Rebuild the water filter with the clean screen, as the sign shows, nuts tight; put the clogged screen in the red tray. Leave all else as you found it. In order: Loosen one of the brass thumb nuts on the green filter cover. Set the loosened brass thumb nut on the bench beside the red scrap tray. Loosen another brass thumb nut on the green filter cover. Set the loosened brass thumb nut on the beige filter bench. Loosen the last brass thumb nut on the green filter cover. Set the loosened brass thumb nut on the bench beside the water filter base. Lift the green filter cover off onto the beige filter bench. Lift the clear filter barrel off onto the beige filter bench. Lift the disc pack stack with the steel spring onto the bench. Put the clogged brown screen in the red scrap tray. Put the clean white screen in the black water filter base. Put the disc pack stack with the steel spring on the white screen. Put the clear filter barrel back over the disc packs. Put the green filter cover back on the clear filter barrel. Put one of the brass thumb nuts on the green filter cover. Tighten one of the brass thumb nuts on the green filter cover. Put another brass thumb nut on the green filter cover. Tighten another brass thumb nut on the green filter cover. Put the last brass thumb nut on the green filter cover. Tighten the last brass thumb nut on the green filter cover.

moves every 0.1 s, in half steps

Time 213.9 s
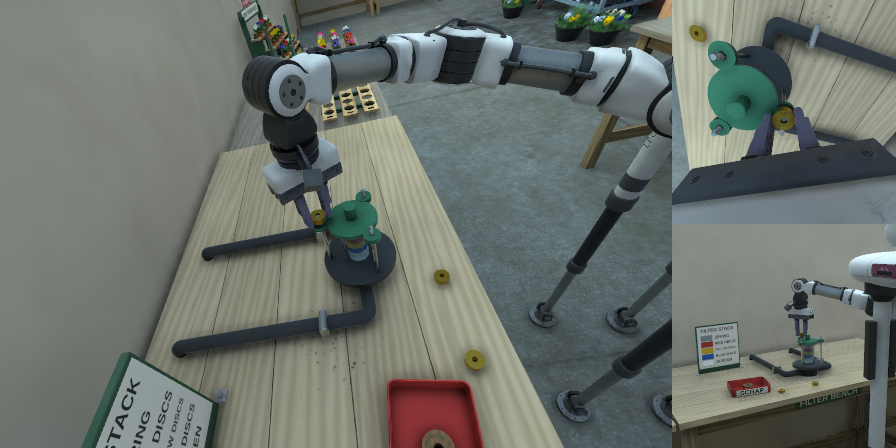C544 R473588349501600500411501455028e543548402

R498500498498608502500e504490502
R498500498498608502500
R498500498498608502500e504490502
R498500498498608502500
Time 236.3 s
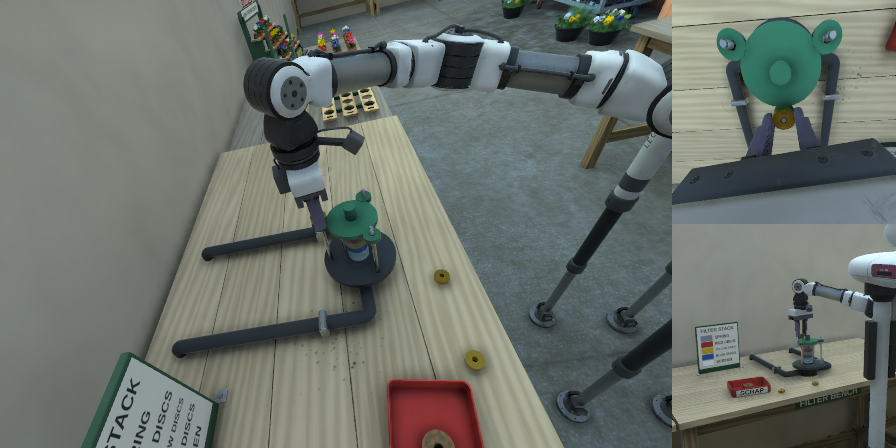C544 R473589349500600500521500402028e543551402

R500500500500540500500
R500500500500566500500e502492500
R500500500500588500500
R500500500500600500500e502492500
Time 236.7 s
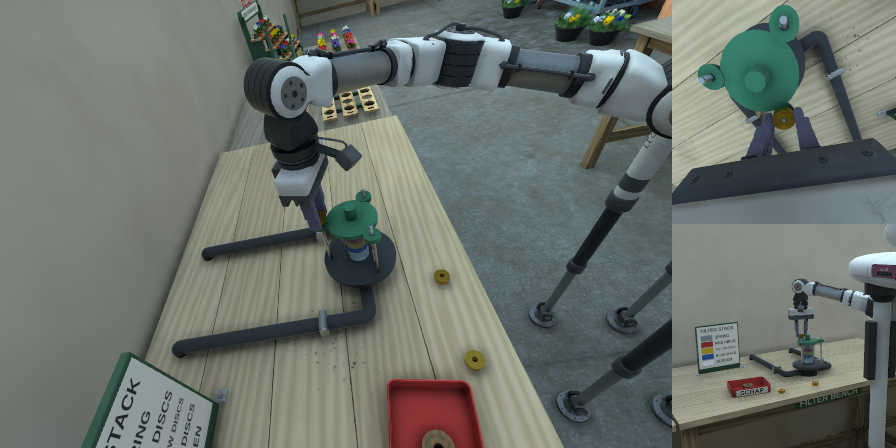C544 R473589349500600500467500405028e543550402

R500500500500602500500
R500500500498602500500e502494502
R500500500498604500500
R500500500498604500500e500494500
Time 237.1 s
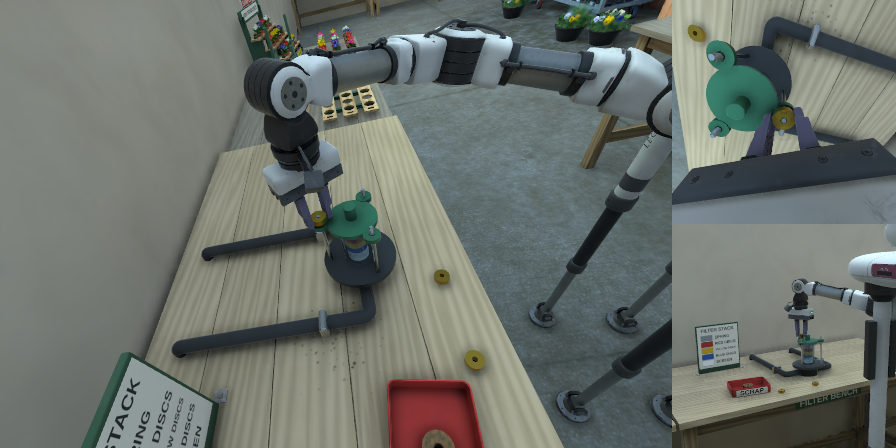C544 R473589349500600500411500455028e543549402

R498500498498602500500
R498500498498602500500e502492500
R498500498498604500500
R498500498498604500500e504488500
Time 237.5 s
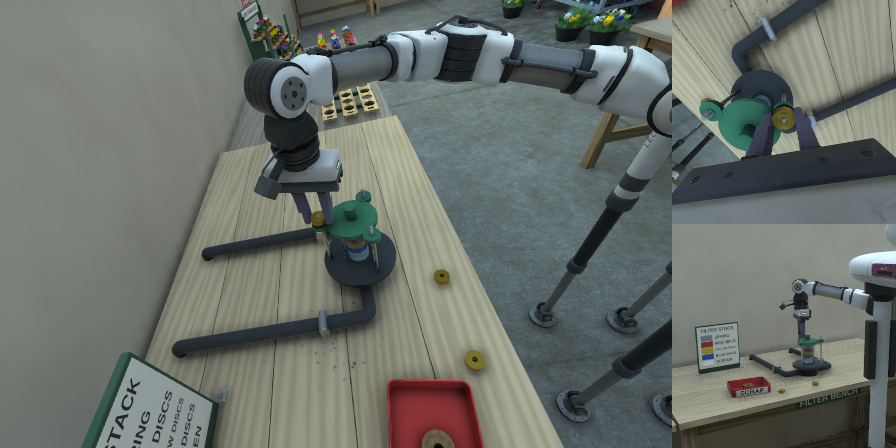C544 R473589349501600500404500529028e543548402

R498500498498602500500
R498500498498602500500
R498500498498604500500e502492500
R496500500498604500500
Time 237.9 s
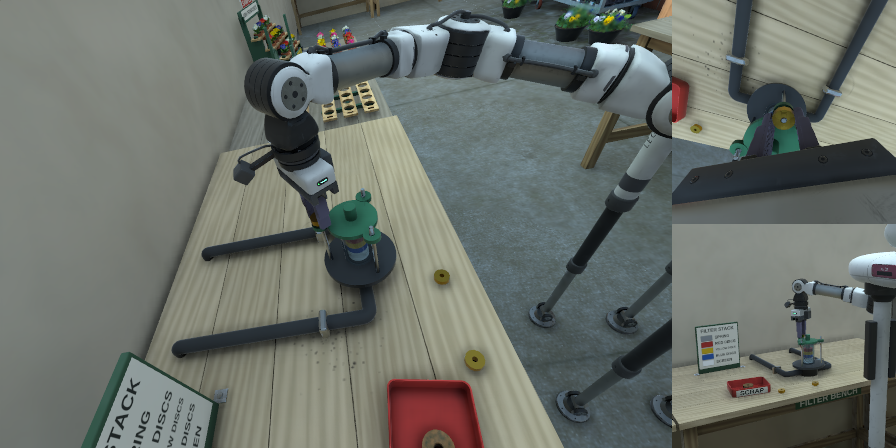C544 R473589349500600500452500587028e544546402

R496500500498604500500
R496500500498602502500e502488500
R496502500500602502500
R496502500498604502500e504486500
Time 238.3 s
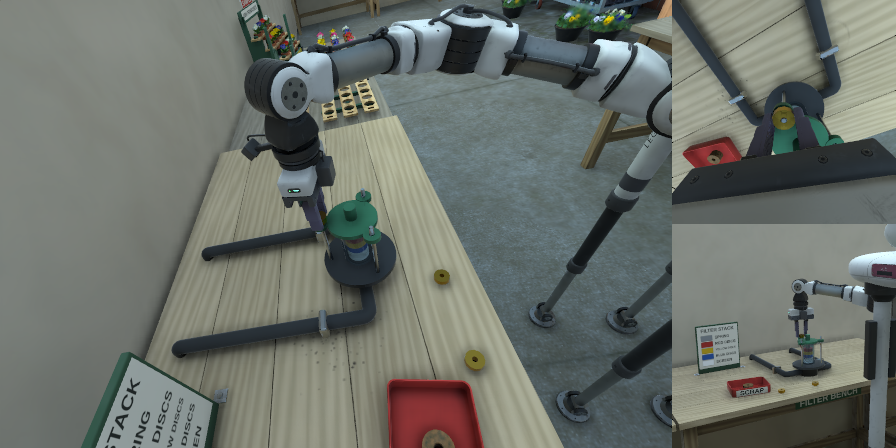C544 R473589349500600500526500597028e544544402

R496502500498602502500
R496502500500586500500
R496502500500566500500
R498502500500546502500e504492502
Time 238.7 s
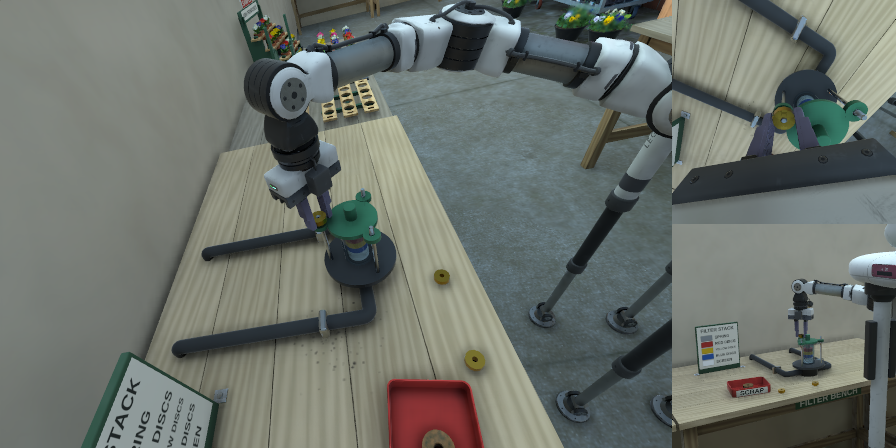C544 R473589349500600500574499567028e545542402

R498502502500534502500
R498502502500526500500
R498502500498520500500
R498502500500514500500
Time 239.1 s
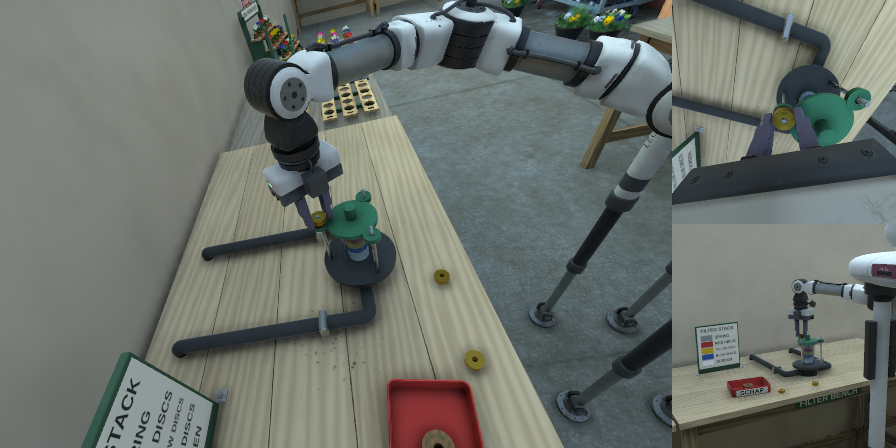C544 R473589349500600500584500555028e545541402

hold
R498502500500504502500
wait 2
R498500500500502502516
hold
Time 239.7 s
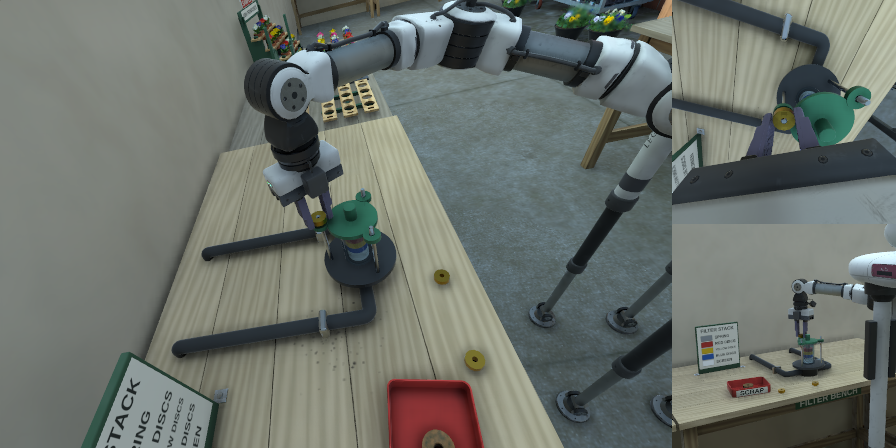C544 R473589349500600500584500554028e545541402

hold
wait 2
R500500500
hold
hold
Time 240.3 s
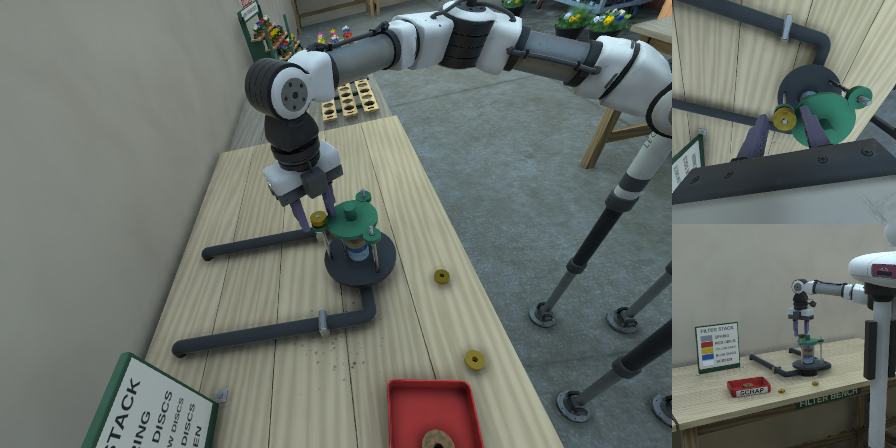C544 R473589349499600500585500553044e545541402

R502478500
R506454499500496500500
R531446493500482500500e513468506
R558452486500468498503e524466521
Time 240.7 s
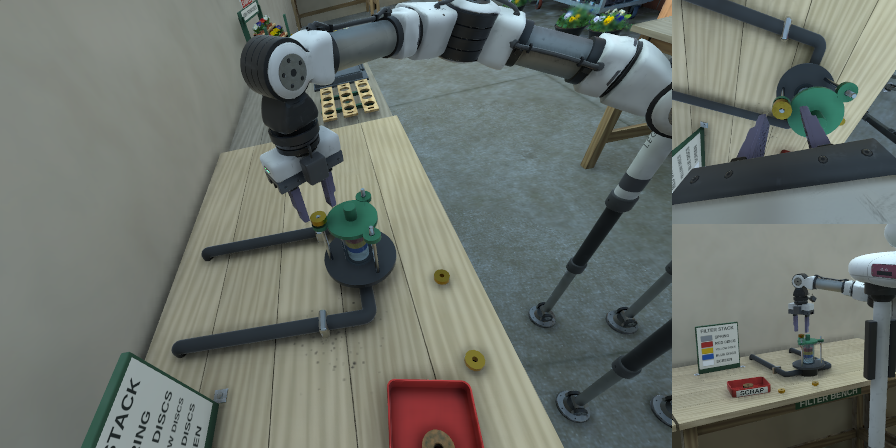C544 R475581348499600500582500558044e547537402

R585468481500452498500
R603488479500438500505
R609510478500430500500e528504552
R607526478500428498507e523514545
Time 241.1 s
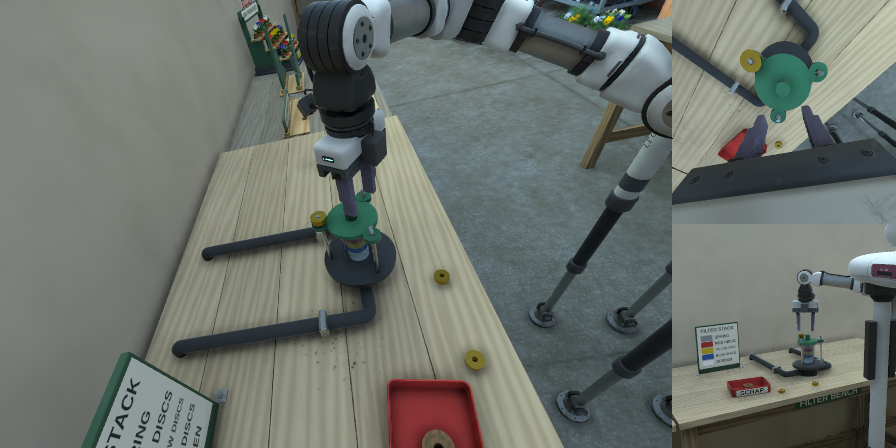C544 R496578344499600500550501586049e553535412

R601544479500428498500e516526538
R595560481500432498500
R582574483500444498500
R570586486500458498500
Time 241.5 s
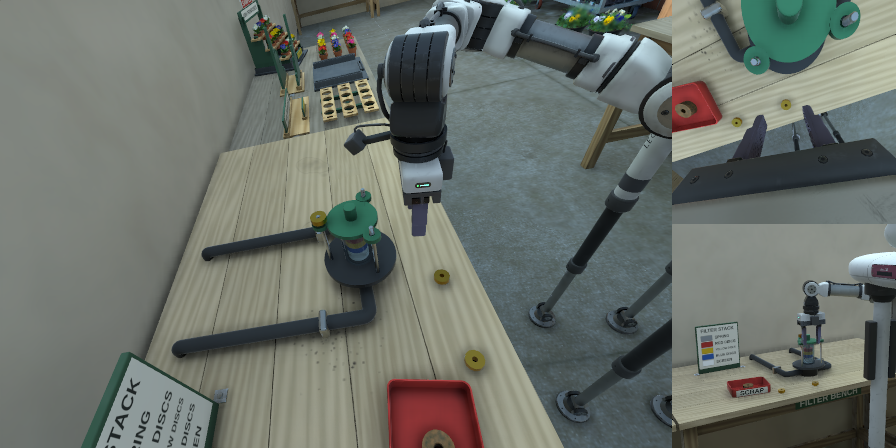C544 R516590339499600500504500600051e556542420

R554596488500476498500e498542516
R541600491
R527592495
R514578498
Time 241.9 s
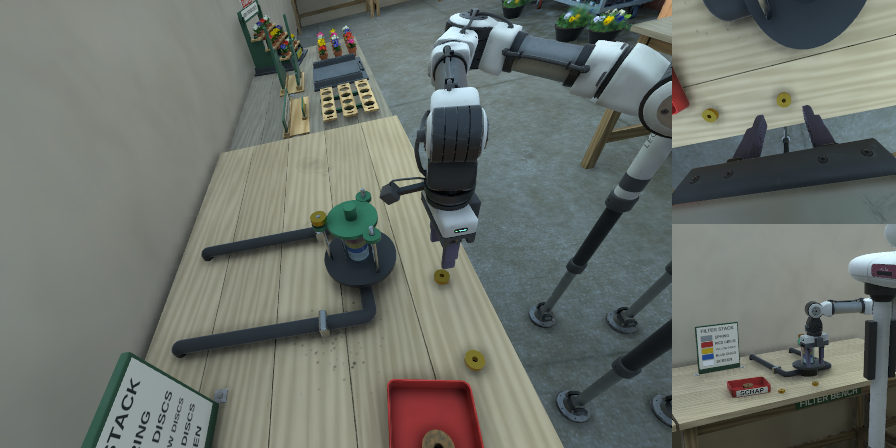C544 R525610337500600500493500600051e555552422

R506556499
R502536498
R500518500
hold
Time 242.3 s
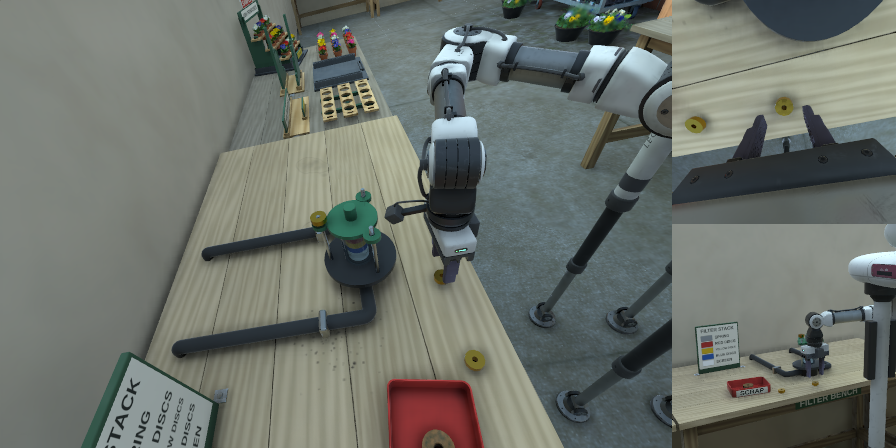C544 R526619337500600500494500600051e554557423

hold
hold
hold
R500516500500502500493e500500500
R500532500500502500492e500506502
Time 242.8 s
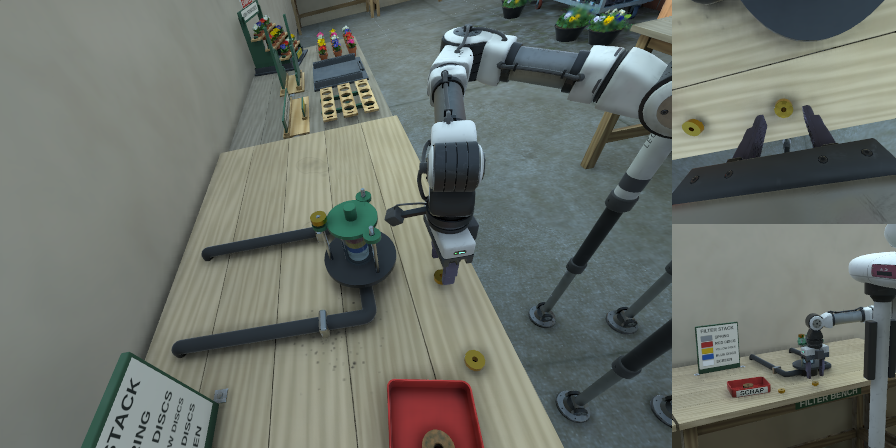C544 R526622337500600500494500600051e554557423

R500538500
R500536500
R500528498
R500520500
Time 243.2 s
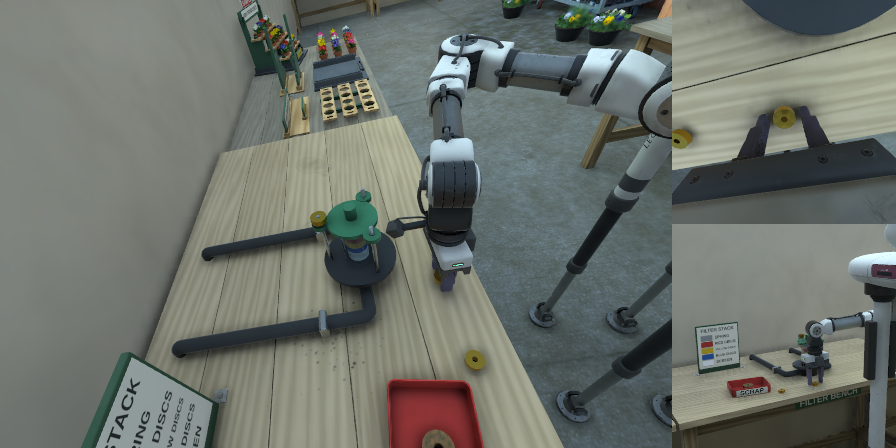C544 R526628337500600500494500600043e553560422

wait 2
R500500500
hold
R500500500500500500460
R500500500498500500460
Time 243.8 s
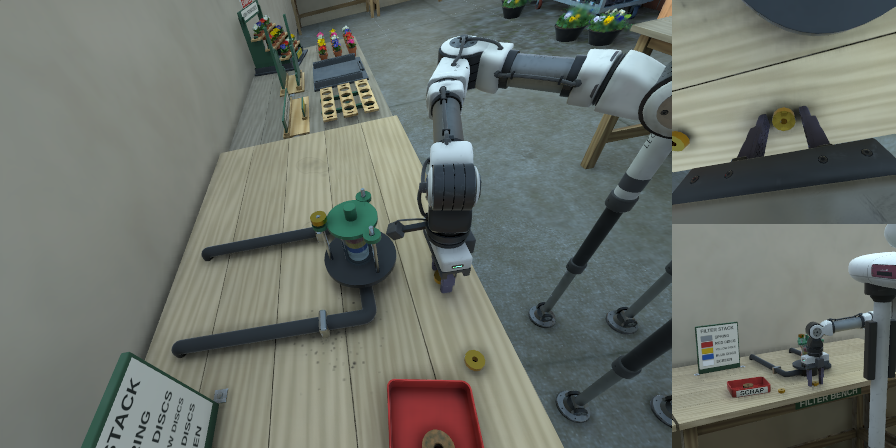C544 R526629337500600500494500600043e554561422

R500500500498502500460
hold
R500500500500500500460
hold
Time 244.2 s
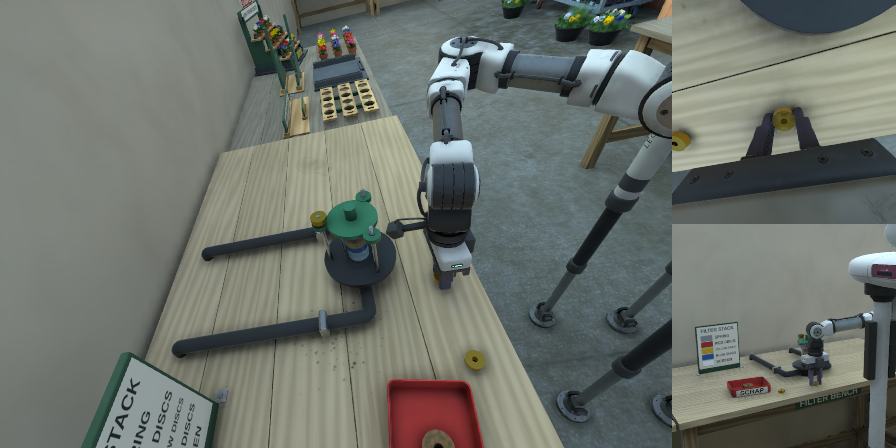C544 R526629337500600499495501600028e554561423

hold
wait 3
R500478500502482500500
R500454500502462500500
R498438500500434500500e502474498
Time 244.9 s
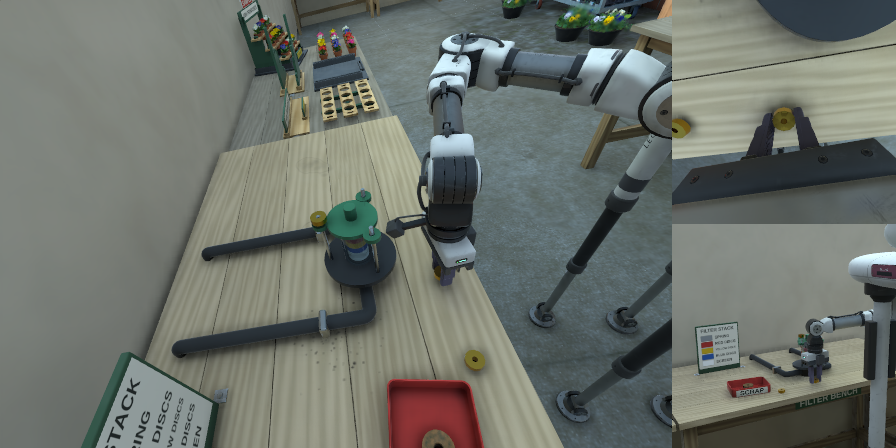C544 R526625337500600500481500598028e554559423

R496434500500408500500e502476498
R494434499500396500500e500480496
R492436499502396500500e498484496
R488440501502396500500e497486494
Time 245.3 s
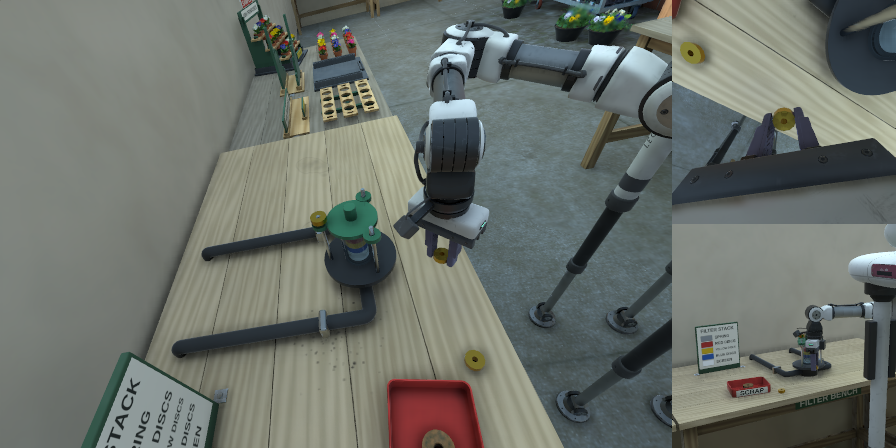C544 R524610337500600500421500561028e554555422

R486442500500396500500e497490494
R484444500500396500500e495492491
R482446500502396500500e491498489
R476448499502398500500e491488487
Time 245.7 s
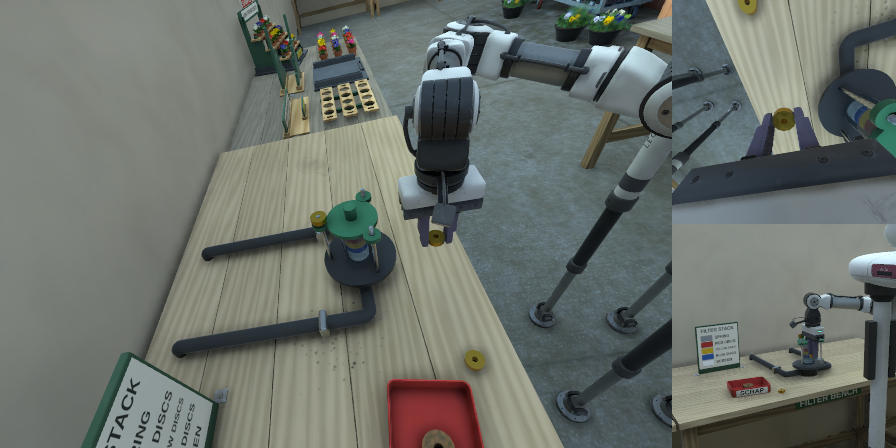C544 R521598337500600500401500489028e553553420

R474450499500398500500e498464486
R470452501500396500500e500460486
R464456500500396500500e500460484
R458460499500398502500e492476479
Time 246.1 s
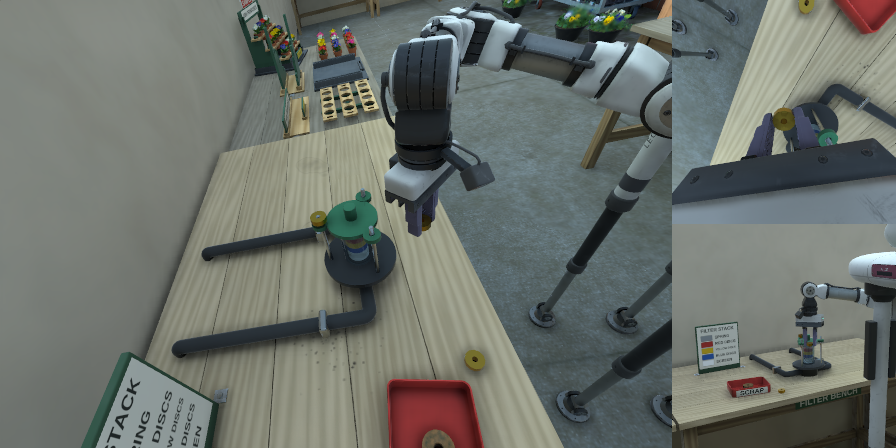C544 R514588337501600500436501423028e552546417

R454462501500398502500e492478479
R447468502500396502500e491480477
R442476499500398502500e485496474
R440490499500404502500e479512471
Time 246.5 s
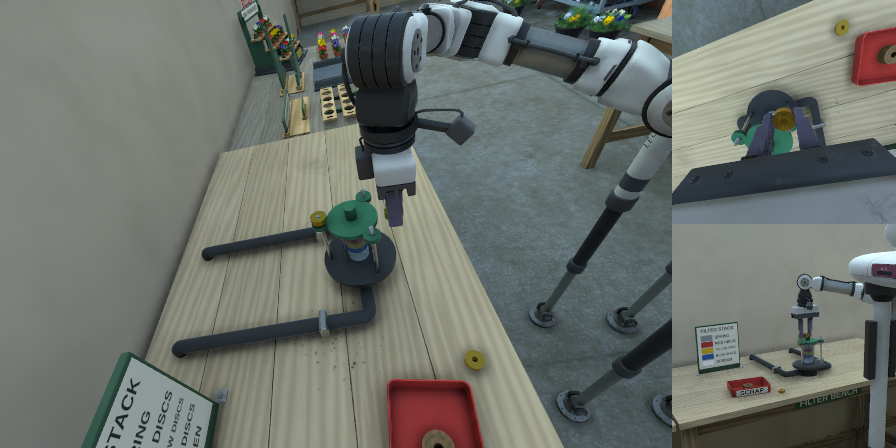C544 R503581337500600500507500400028e550543412

R444502500502416500500e479520473
R464510502502444500500e486514482
R486516500500472502500
R498512500500490502500
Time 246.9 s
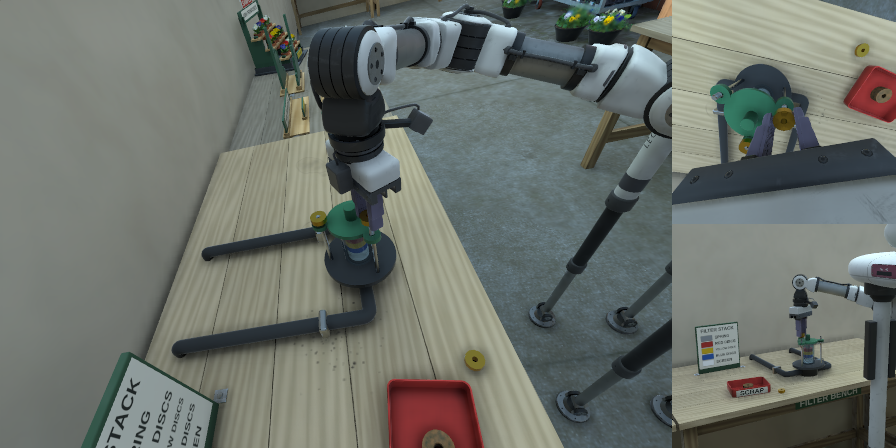C544 R495583338500600500549500413028e547546408

R500504500
hold
hold
hold
R500504500
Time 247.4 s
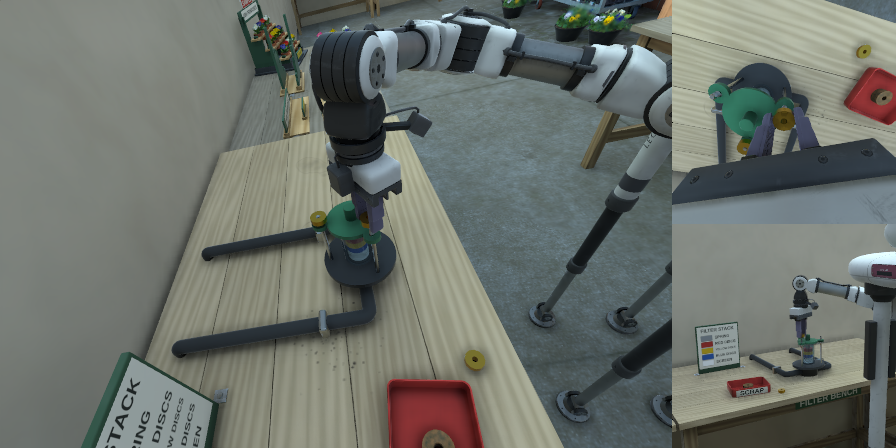C544 R495583338500600500550500413028e547546408

R502508500
R502512500
R500512500
R498510500
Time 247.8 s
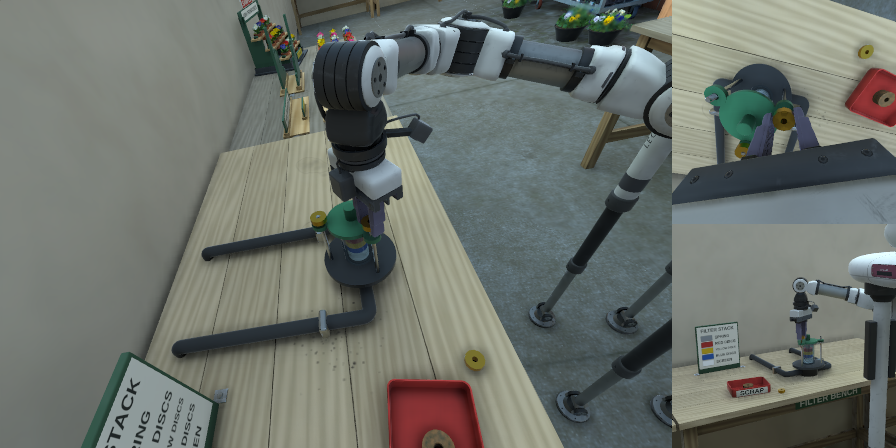C544 R495586338500600500550500413028e547548409

R500510500
R500512500
R500510500
R500506500
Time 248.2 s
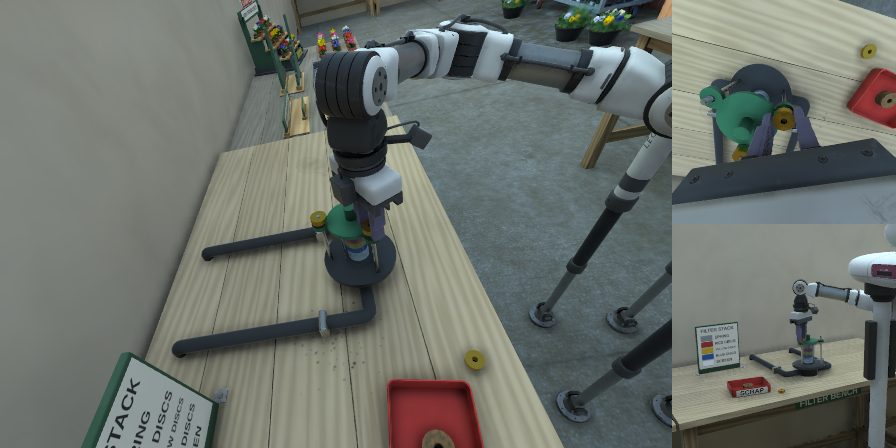C544 R495588338500600500550501413028e546549409

hold
hold
R500500500500522500500
R498500500498548500500e502490500
R498500500498576500500
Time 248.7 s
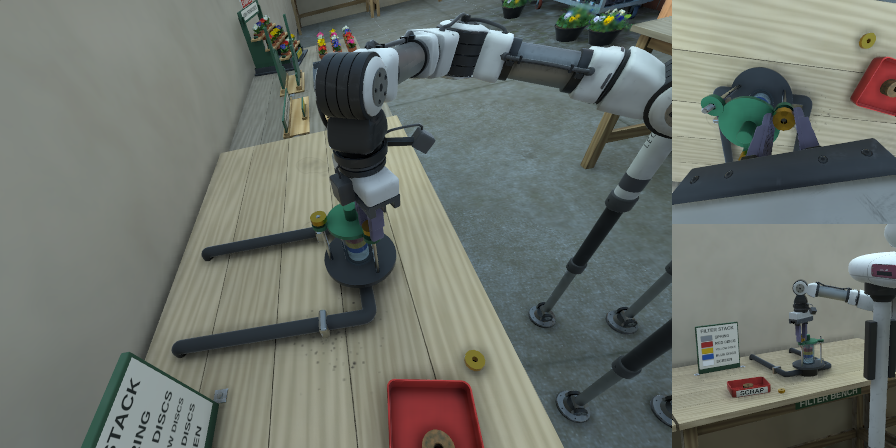C544 R495588338500600500534500406028e547548409

R498500500498596500500e504484500
R498500500498606500500
R498500500498608500500e506482501
R498500500498608500500
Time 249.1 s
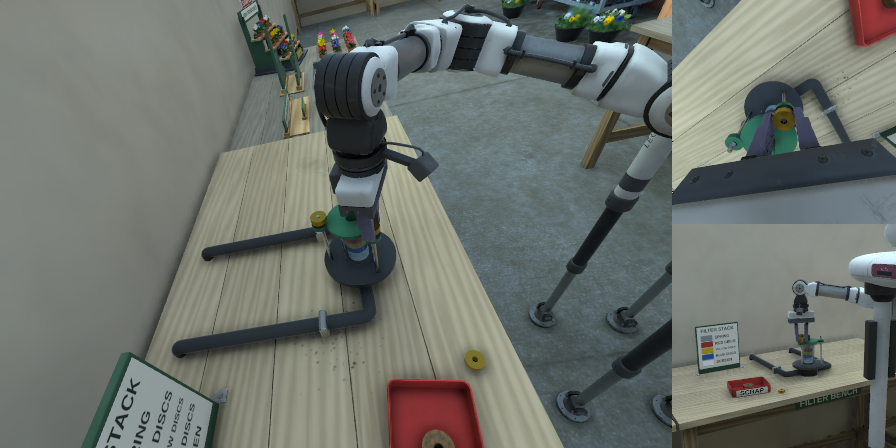C544 R495588338500600501461501408028e547545409

R498500500498608500500e508478501
R498502500498608500500
R498502500500610502500e508478501
R498502500500610502500
